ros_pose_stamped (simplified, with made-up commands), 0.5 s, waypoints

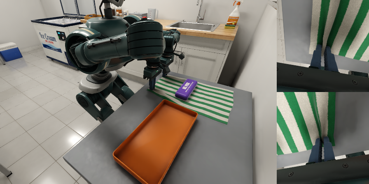R 277 -34 13, 0 0 -100, -21 -98 0, 7. L 306 131 14, 0 1 -100, -22 -98 -1, 9. Base. Camera 457 -630 431, -33 74 -59, 92 39 -2
right_pose: {position: {x: 0.2765, y: -0.0337, z: 0.0135}, orientation: {x: 0.994, y: -0.107, z: 0.001, w: 0.001}}
right_gripper: {position: 0.0069}
left_pose: {position: {x: 0.3061, y: 0.1310, z: 0.0135}, orientation: {x: -0.994, y: 0.110, z: 0.002, w: 0.003}}
left_gripper: {position: 0.0089}
base: {forward: 0.0000, left: 0.0000, turn_left: 0.000}

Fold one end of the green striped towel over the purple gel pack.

right_pose: {position: {x: 0.2768, y: -0.0325, z: 0.0115}, orientation: {x: 0.994, y: -0.107, z: -0.001, w: 0.002}}
right_gripper: {position: 0.0000}
left_pose: {position: {x: 0.3059, y: 0.1300, z: 0.0105}, orientation: {x: -0.994, y: 0.110, z: 0.001, w: 0.002}}
left_gripper: {position: 0.0049}
